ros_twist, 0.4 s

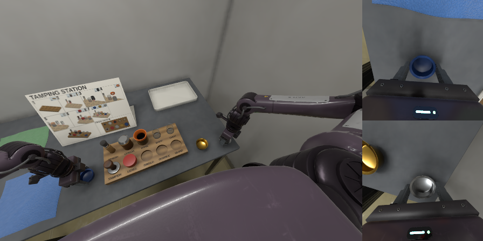R 331 -379 26, 0 0 -100, 47 -88 0, 65. L 400 361 26, 0 1 -100, 100 5 0, 66. Base. Camera 122 -26 655, 54 -21 -81, -36 -93 0

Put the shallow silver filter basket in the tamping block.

right_twist: {linear: {x: 0.001, y: 0.006, z: 0.102}, angular: {x: 0.00, y: 0.00, z: 0.00}}
right_gripper: {position: 0.063}
left_twist: {linear: {x: 0.000, y: 0.000, z: 0.000}, angular: {x: 0.00, y: 0.00, z: 0.00}}
left_gripper: {position: 0.064}
cmd_vel: {linear: {x: 0.000, y: 0.000}, angular: {z: 0.000}}
